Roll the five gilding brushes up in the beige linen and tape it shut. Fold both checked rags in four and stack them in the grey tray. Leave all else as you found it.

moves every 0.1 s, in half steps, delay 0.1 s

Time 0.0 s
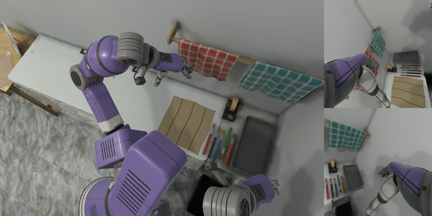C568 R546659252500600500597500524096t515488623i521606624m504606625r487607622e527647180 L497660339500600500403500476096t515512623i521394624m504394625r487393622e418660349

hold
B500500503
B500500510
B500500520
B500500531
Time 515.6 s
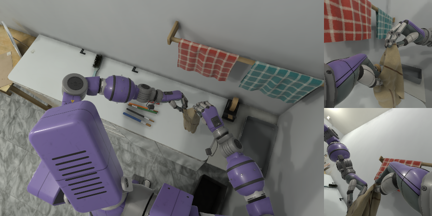C568 R521715333456557569482419556000t515542625i522551626m505548627r487547621e566697217 L507739341550577460417529452000t515462625i523450626m504451625r488453622e397678344

R496500503496516501500 L471488511515482495500
R496502503496516501500 L475486510518480497500
R501500504496518499500 L479482508518480497500
R501500504496518499500 L481480507516480497500
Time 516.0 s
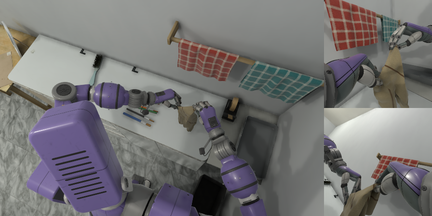C568 R520715334465560572489421560000t515542625i522551626m505548626r487547621e563705215 L501736345557579478426538444000t515461625i523450626m504451625r488453622e383690340

R501502504496518499500 L481478507516480497500
R499502504498518498500e468558502 L481476507516480497500
R499502504498518500500 L481476507516480497500
R499502504496518501500e467552510 L481476505518480497500
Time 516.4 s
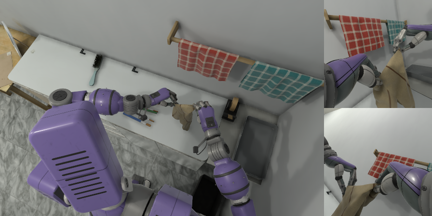C568 R521716335475562574497423564000t515542625i522551626m505548626r487547621e557717215 L497731347560580497436546439000t515461625i523450626m504451625r488453622e377697337

R499500504496516499500 L483478505518482497500
R501502504496518499500e466544516 L483478507516480497500
R501500504496518501500 L481478509516480499500
R499502506494520501500 L477476510514478500500
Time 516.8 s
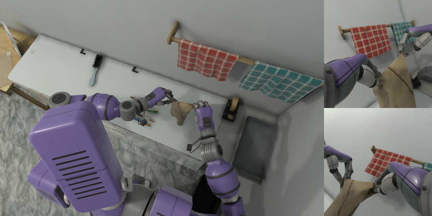C568 R521716336485565575506425566000t515542625i522551626m505548627r487547621e550727217 L493726349561578517446555437000t515461625i523450626m504451625r488453622e375700336

R497502507494520501500 L474476513514478500500
R497502507494520501500 L474476513514478500500
R499502504494520501500 L476480512512478500500e504500501
R503502504494518501500 L480486512510480500500e507498503
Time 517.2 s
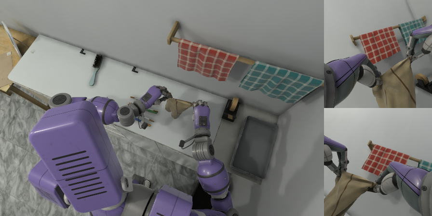C568 R520717338495568573518428568000t517543625i523551626m505548626r487547621e540738224 L487719352557574536458564435000t515460625i523449626m504450626r488453622e376702335

R504502501496512499500 L484492511509486503500
R506500499498508498500
R508500499 L491500508502496502500
hold
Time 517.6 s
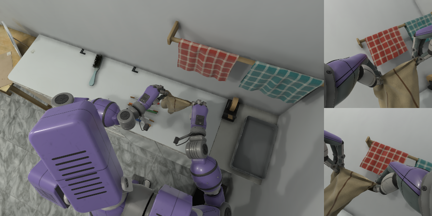C568 R520718338501570572524430567000t517543625i523552626m505547626r487547621e537740227 L485718354553572545464567435000t516459625i523449626m504454624r488453622e377702335

hold
L500500500
hold
hold
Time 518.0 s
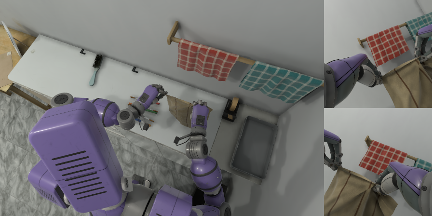C568 R520718338501570572524430568000t517543625i522552626m505547626r487547621e537740226 L485718354553572545464567435000t516459625i523449626m504454624r488453622e377702335

hold
hold
hold
hold
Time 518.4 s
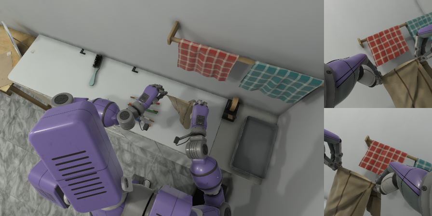C568 R520718338501570572524430568000t517543625i522552626m505547626r487547621e537740227 L485718354553572545464567435000t516459625i523449626m504454624r488453622e377702335

hold
hold
hold
hold
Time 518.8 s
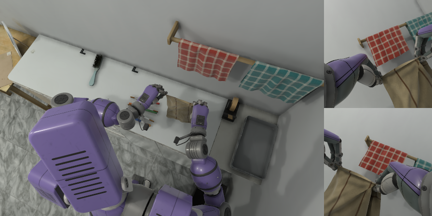C568 R520718338501570572524430568000t517543625i522552626m505547626r487547621e537740227 L485718354553572545464567435000t516459625i523449626m504454624r488453622e377702335

hold
hold
hold
hold
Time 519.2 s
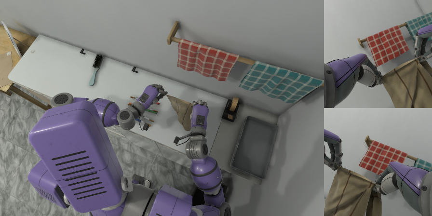C568 R520718338501570572524430568000t517543625i522552626m505547626r487547621e537740227 L485718354553572545464567435000t516459625i523449626m504454624r488453622e377702335

hold
hold
hold
hold
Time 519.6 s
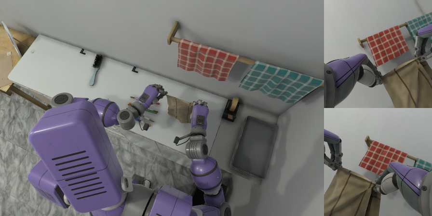C568 R520718338501570572524430568000t517543625i522552626m505547626r487547621e537740227 L485718354553572545464567435000t516459625i523449626m504454624r488453622e377702335

hold
hold
hold
hold
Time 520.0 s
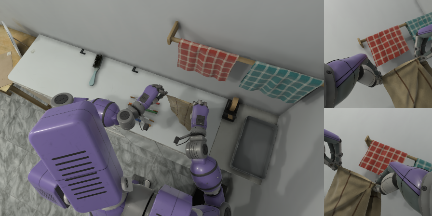C568 R520718338501570572524430568000t517543625i522552626m505547626r487547621e537740227 L485718354553572545464567435000t516459625i523449626m504454624r488453622e377702335

hold
hold
hold
hold
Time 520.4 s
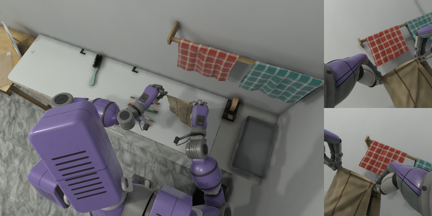C568 R520718338501570572524430568000t517543625i522552626m505547626r487547621e537740227 L485718354553572545464567435000t516459625i523449626m504454624r488453622e377702335

hold
hold
hold
hold
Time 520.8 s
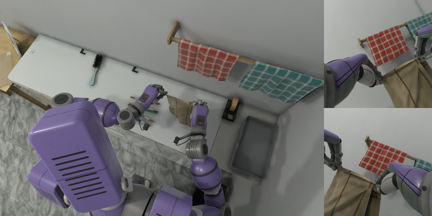C568 R520718338501570572524430568000t517543625i522552626m505547626r487547621e537740227 L485718354553572545464567435000t516459625i523449626m504454624r488453622e377702335

hold
hold
hold
hold
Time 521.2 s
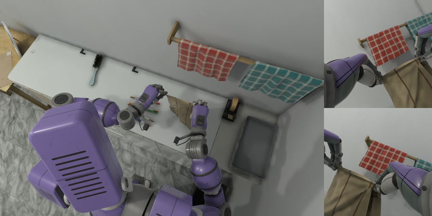C568 R520718338501570572524430568000t517543625i522552626m505547626r487547621e537740227 L485718354553572545464567435000t516459625i523449626m504454624r488453622e377702335

hold
hold
hold
hold
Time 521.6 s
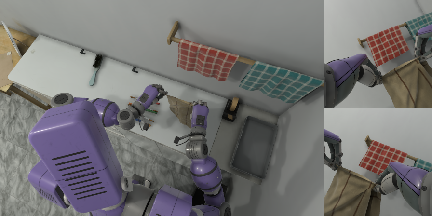C568 R520718338501570572524430568000t517543625i522552626m505547626r487547621e537740227 L485718354553572545464567435000t516459625i523449626m504454624r488453622e377702335

hold
hold
hold
hold
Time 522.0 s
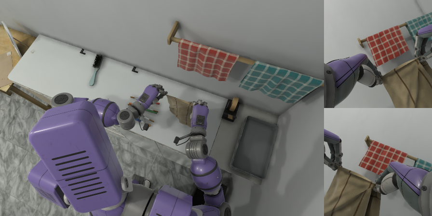C568 R520718338501570572524430568000t517543625i522552626m505547626r487547621e537740227 L485718354553572545464567435000t516459625i523449626m504454624r488453622e377702335

hold
hold
hold
hold
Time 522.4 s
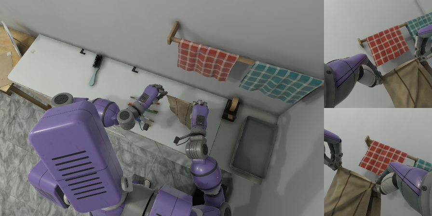C568 R520718338501570572524430568000t517543625i522552626m505547626r487547621e537740227 L485718354553572545464567435000t516459625i523449626m504454624r488453622e377702335

hold
hold
hold
hold
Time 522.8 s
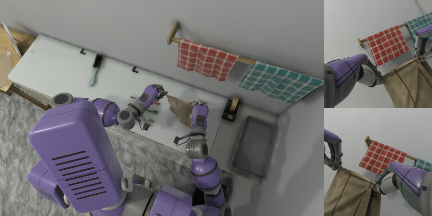C568 R520718338501570572524430568000t517543625i522552626m505547626r487547621e537740227 L485718354553572545464567435000t516459625i523449626m504454624r488453622e377702335

hold
hold
hold
hold
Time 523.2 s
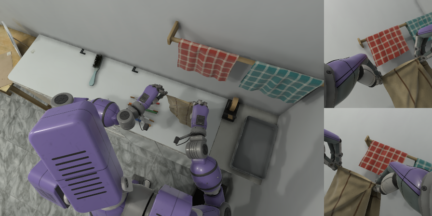C568 R520718338501570572524430568000t517543625i522552626m505547626r487547621e537740227 L485718354553572545464567435000t516459625i523449626m504454624r488453622e377702335

R502504502497496505500 L504498501502500500500
R503510504495494509500 L508492501504500499500
R505516505493492516500 L514486500506498499500
R503522508489490520500 L520478499508498499500
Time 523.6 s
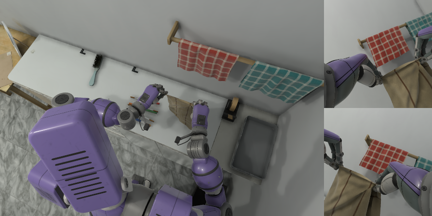C568 R521719338498571570525432569000t517543625i522552626m505547626r487547621e538739226 L485717354553571546464568436000t516459625i523449626m504454624r488453622e378702336

R503522508490488522500 L524476496508498499500
R503522508490490522500 L526474496508498501500
R503520508490492522500 L528474495510496500500
R501520508490492524500 L528476495510496498500
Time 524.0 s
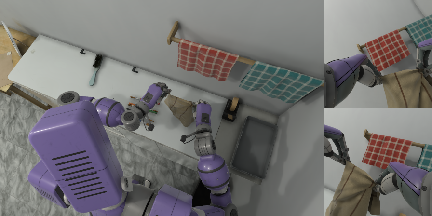C568 R521724340481575564529443576000t516543625i522552626m505547626r487547621e542736226 L490711354552568552466572439000t515459625i523449626m504454624r488453622e384702338

R504520510490494524500 L530476495508496499500e542494509
R504518510490496522500 L530474495508496499500e544490509
R502516510490496522500 L532476495510496498500
R501516508490494522500 L531480493510496500500
